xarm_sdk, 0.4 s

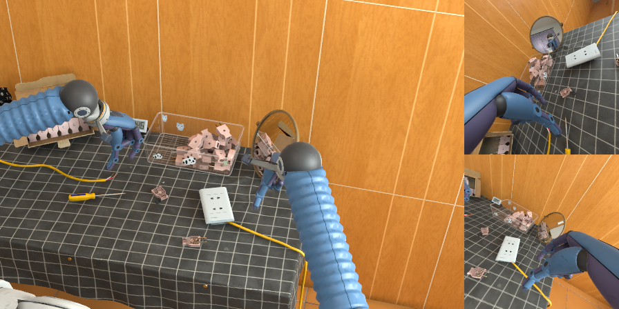R 730 -431 782, -1 36 -93, 100 0 -1, 33, tips 16 5 143, 15 70 142, 6 35 80, -9 31 71. L 804 -65 746, -4 3 -100, -83 56 5, 34, tips 16 -4 143, 15 -72 142, 6 -34 80, -9 -31 71. Camera -521 -616 1936, 76 15 -64, 22 -97 3
right.set_servo_cartesian([729.5, -430.8, 782.1, -179.6, -20.9, 89.9])
right.set_gripper_position(238)
right.move_thumb(15.6, 4.7, 143.4)
right.move_index(15.3, 69.6, 142.2)
right.move_middle(6.2, 34.9, 80.4)
right.move_ring(-8.6, 31.4, 70.7)
left.set_servo_cartesian([804.0, -64.8, 746.1, 177.2, 0.0, -123.9])
left.set_gripper_position(251)
left.move_thumb(15.6, -4.0, 143.4)
left.move_index(15.4, -72.3, 142.2)
left.move_middle(6.0, -34.4, 80.2)
left.move_ring(-9.0, -31.3, 71.0)

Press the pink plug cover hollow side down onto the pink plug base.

right.set_servo_cartesian([737.3, -382.2, 776.0, -179.7, -28.1, 89.9])
right.set_gripper_position(165)
right.move_thumb(15.0, 12.1, 144.5)
right.move_index(15.3, 64.8, 141.7)
right.move_middle(6.6, 34.4, 78.9)
right.move_ring(-8.6, 31.4, 69.1)
left.set_servo_cartesian([841.4, -134.2, 686.1, 177.6, -0.1, -130.0])
left.set_gripper_position(189)
left.move_thumb(15.3, -11.1, 144.3)
left.move_index(15.4, -67.8, 141.2)
left.move_middle(6.5, -34.1, 78.6)
left.move_ring(-9.0, -31.8, 69.0)
